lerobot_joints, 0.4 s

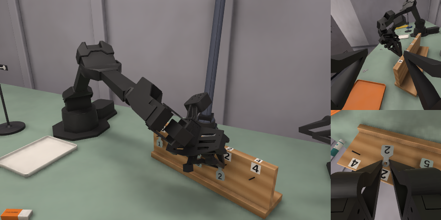R joints 55 48 51 47 76 -121, 278 95 102, -50 53 -69, -36 -85 -39, 12. L joints 3 -19 151 98 74 31, 290 264 212, 24 -97 -9, -94 -21 -29, 66. Camera 810 168 438, -87 -34 -36, -36 93 0
{"right_j1.pos": 55.0, "right_j2.pos": 47.7, "right_j3.pos": 50.9, "right_j4.pos": 47.3, "right_j5.pos": 75.9, "right_j6.pos": -120.8, "right_grip.pos": 18, "left_j1.pos": 3.0, "left_j2.pos": -19.1, "left_j3.pos": 151.2, "left_j4.pos": 97.8, "left_j5.pos": 73.9, "left_j6.pos": 30.9, "left_grip.pos": 100}

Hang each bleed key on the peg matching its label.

{"right_j1.pos": 55.0, "right_j2.pos": 47.6, "right_j3.pos": 51.3, "right_j4.pos": 47.4, "right_j5.pos": 75.6, "right_j6.pos": -121.4, "right_grip.pos": 11, "left_j1.pos": 3.0, "left_j2.pos": -19.1, "left_j3.pos": 151.2, "left_j4.pos": 97.8, "left_j5.pos": 73.8, "left_j6.pos": 30.9, "left_grip.pos": 100}
